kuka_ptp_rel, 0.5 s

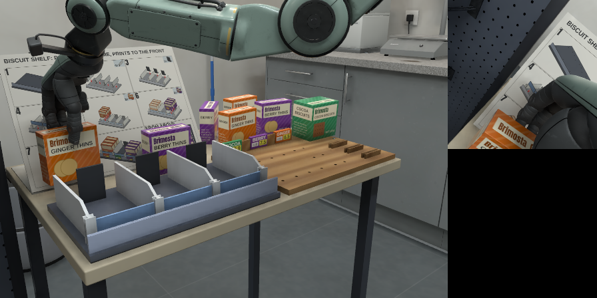R joints -65 39 61 -23 -71 41, 444 644 929, 0 1 -100, 90 44 0, 34, tips 19 30 148, 31 83 150, 8 83 149, -14 48 73. Torso joints 712. Base. Camera -405 565 1151, 92 -25 -31, -27 -96 -1

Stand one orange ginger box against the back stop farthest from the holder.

PTP_REL {A1 -6.51, A2 -6.96, A3 23.27, A4 -4.29, A5 -18.82, A6 2.06}
GRIP(19.1)
SET_thumb({thumb_x -0.1, thumb_y -1.1, thumb_z 0.5})
SET_ring({ring_x 0.0, ring_y 2.1, ring_z -5.4})
